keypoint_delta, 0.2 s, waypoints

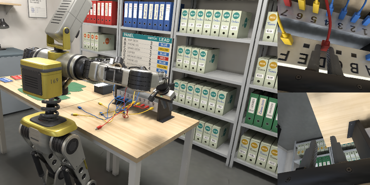R 191 461 1237, 33 86 38, -76 0 65, 29. L -26 442 1595, 41 78 48, -76 0 65, 15. Base. Camera 647, 2 30 95, 100 -7 0

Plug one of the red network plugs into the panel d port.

R501501501500500499500500499 L507501509513498492490498511 B500500500
